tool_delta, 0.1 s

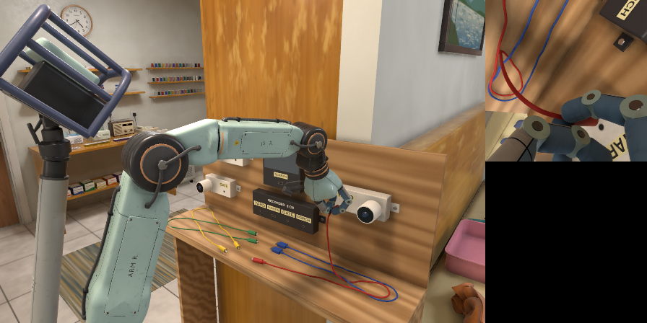R 234 374 788, 37 89 28, 57 -46 68, 14, tips 0 28 102, 8 0 129, -8 0 129. Base. Camera 1393, -1 27 96, 100 3 0

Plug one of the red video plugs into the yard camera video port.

R496505496502501500498t500500499i486500490m515500490
